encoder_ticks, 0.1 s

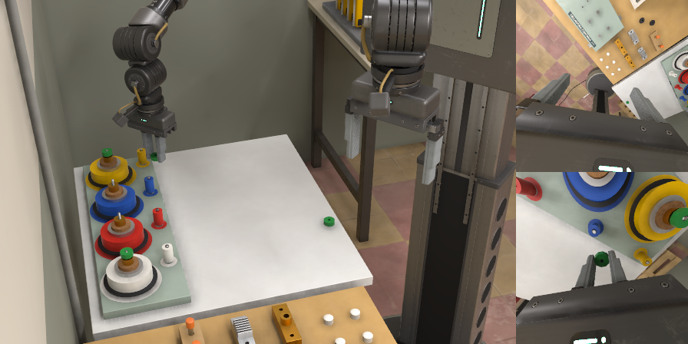R joints 46 77 -71 91 -66 -9 -84, 365 -586 103, -1 0 -100, 9 -100 0, 24. L joints 126 6 -126 73 -71 43 152, 603 142 468, 0 0 -100, 0 -100 0, 110. Torso joints 934. Base. Camera 1431 542 1041, -66 -51 -54, -60 80 -3
2573,2925,1236,3086,1297,1943,1087,24,3480,2120,612,2876,1237,2537,3778,110,934,0,0,2048

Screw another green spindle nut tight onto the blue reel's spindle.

2616,2887,1240,3028,1254,1947,966,12,3479,2120,612,2875,1238,2537,3778,110,934,0,0,2048
